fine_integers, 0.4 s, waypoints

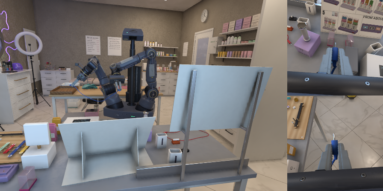R 290 -417 295, 32 -63 -71, -89 -45 0, 11. L 371 -5 307, 73 39 -57, 47 -88 0, 11. Base. Camera 1448 327 545, -96 -14 -25, -15 99 4
29033,-41727,29474,22053,-13532,9121,1090,37076,-541,30719,-25241,-6250,-13196,1123,0,0,0

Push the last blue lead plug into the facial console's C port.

29004,-41784,29465,22053,-13535,9128,6,37044,-593,30732,-25238,-6254,-13201,0,2229,-10272,-738
